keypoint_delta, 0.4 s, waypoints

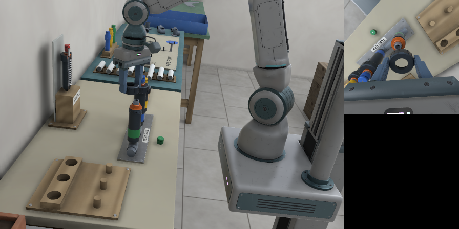R -77 421 1022, 0 100 -1, -62 -1 -79, 53. Camera 1469, 5 44 90, 99 -12 0

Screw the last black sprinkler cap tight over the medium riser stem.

R521513492494499496511499499
